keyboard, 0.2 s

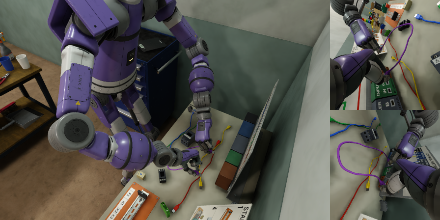R 140 754 417, 48 81 -32, 58 -3 81, 1, tips 15 36 124, 16 59 125, 6 45 63, -11 43 56. L 211 757 525, 50 82 -29, 47 2 88, 1, tips 15 -36 124, 16 -59 125, 7 -45 63, -10 -43 56. Base. Camera 1526, 2 70 71, 100 -2 0

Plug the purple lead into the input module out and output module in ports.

R> d3 f8 s4 q3 x1 L> d11 f17 s12 e2 x1
